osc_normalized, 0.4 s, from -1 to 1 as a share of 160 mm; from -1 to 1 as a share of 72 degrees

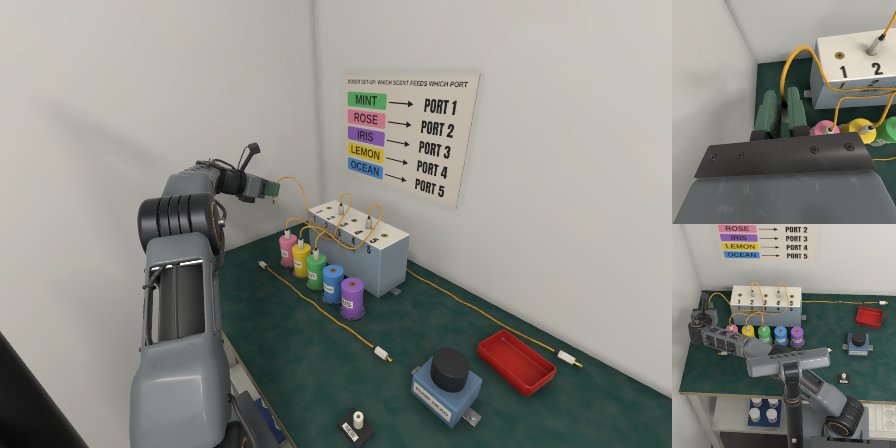R 463 555 216, 91 4 -41, 6 -100 5, 13. Base. Camera 94 -205 530, 55 69 -47, 78 -63 -2

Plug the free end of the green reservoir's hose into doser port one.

[0.374, -0.324, 0.137, 0.040, -0.231, -0.029, 0.99, 0.000, 0.000, 0.000]
